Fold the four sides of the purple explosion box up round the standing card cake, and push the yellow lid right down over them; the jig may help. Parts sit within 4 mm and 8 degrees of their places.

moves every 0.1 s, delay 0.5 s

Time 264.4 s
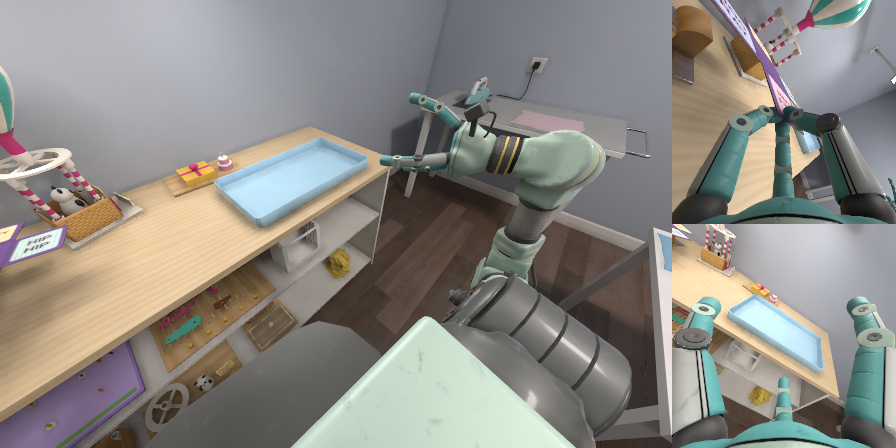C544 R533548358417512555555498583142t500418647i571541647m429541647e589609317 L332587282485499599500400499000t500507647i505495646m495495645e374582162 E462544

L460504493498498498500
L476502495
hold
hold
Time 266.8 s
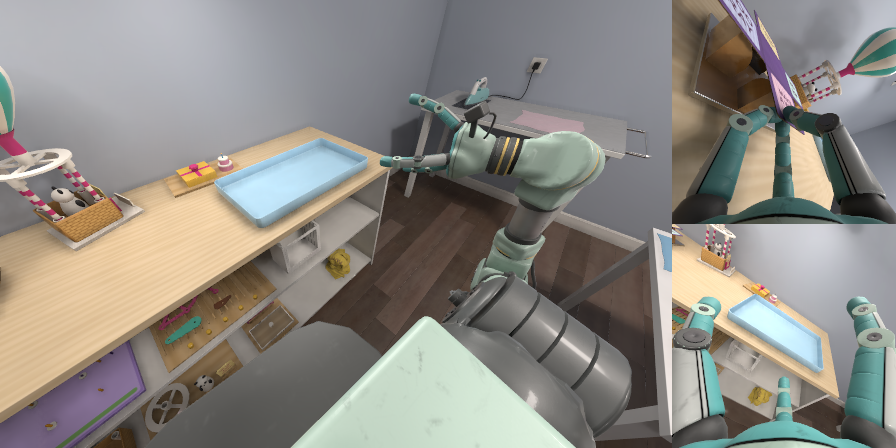C544 R533548358417512555555498583142t500418647i571541647m429541647e589610317 L297605274471502596497400501000t500507647i505495646m495495645e372591181 E462544

hold
Lt500489494i487508492m512508492
L501499501t500499500i499500500m501500500
L501499500t500501500i501499500m499499500
Lt500502499i502499499m498499499
L501498498t500503499i503499499m497499499
L502497496t500508499i506497500m493497500
L506497490t500517500i514493501m485493501
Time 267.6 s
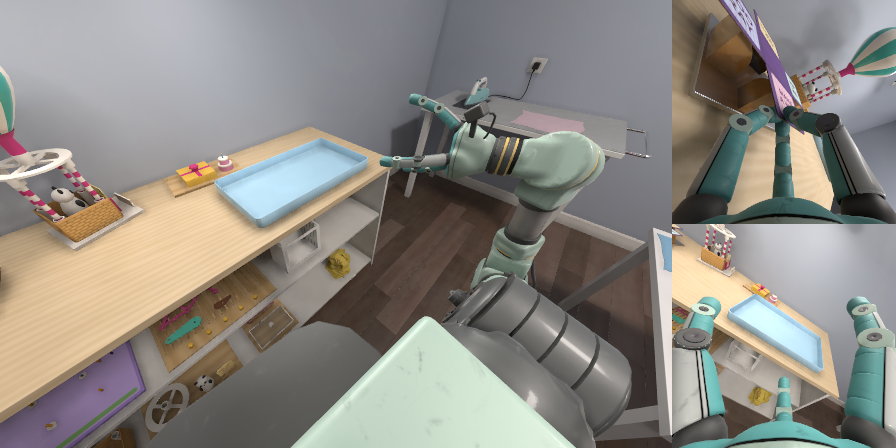C544 R533548358417512555555498583142t500418647i571541647m429541647e589610317 L297606275471502596497400501000t500507647i506495646m495495645e372591181 E462544

L510498482t500522500i520490501m479490501
L515498472498501499500t500525500i524487500m475487501
L518495467495502498500t500518500i519490500
L520491471491504495500
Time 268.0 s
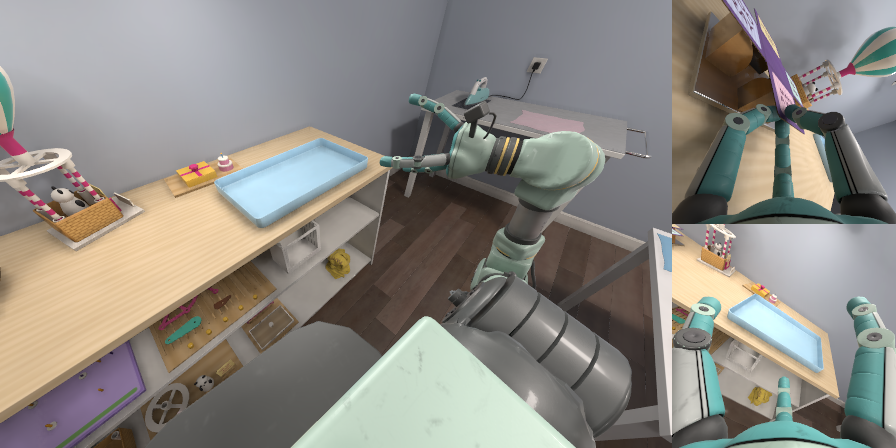C544 R533548358417513555555498583142t500418647i571541647m429541647e589610317 L297606274471502596497400501008t500512646i509493646m491493645e372591180 E462544

L521488481487505493500t500504500
L521488492484506491500
L521488499482506490500
L523488504482504489500
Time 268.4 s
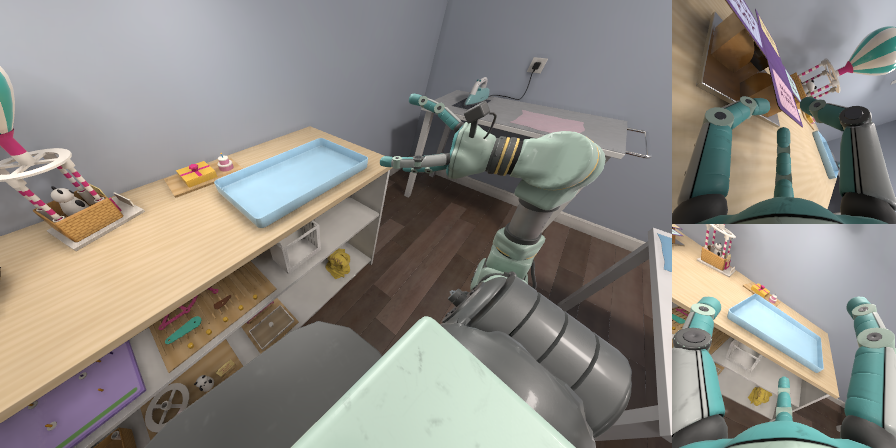C544 R533548358417512555555498583142t500418647i571541647m429541647e590610317 L301605266472505596496400504062t500540647i533480647m466480647e374589170 E462544

L526487507481502489500
L531486510482500490500
L535486513482498490500
L540487516483495491500
